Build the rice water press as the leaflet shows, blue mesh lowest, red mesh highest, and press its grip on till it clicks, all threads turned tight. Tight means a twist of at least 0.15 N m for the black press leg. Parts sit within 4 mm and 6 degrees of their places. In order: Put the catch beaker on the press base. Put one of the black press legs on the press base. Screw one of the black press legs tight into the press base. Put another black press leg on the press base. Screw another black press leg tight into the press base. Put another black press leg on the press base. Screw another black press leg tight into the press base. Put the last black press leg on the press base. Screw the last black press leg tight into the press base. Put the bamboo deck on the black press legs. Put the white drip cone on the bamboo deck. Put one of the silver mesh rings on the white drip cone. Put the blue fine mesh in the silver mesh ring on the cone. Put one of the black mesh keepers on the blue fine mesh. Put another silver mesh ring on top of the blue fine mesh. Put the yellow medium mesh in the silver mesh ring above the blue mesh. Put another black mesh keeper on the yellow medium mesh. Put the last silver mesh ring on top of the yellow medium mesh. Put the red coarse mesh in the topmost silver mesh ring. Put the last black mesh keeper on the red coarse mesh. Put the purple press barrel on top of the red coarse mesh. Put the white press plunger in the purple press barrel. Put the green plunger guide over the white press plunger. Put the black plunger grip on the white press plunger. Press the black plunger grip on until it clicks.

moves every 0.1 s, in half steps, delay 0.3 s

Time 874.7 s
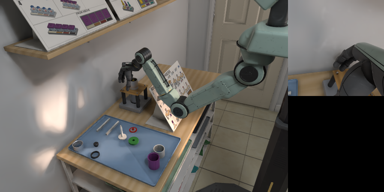C532 R461661539474596493458495591082t520506649i531606650m508608650r487549579e542673489

R442538424500498500500t500498500i500501500m500501501r500500501
R441540426499496501500
R441542429m500501500
R440542430499496499500
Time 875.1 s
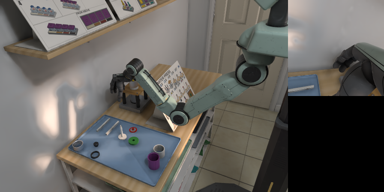C532 R450668521475596493457495590076t520509649i531604650m508604650r487549580e539675478

R438542432
R435542434499496501500
R434542436499494501500
R433542437497494500500
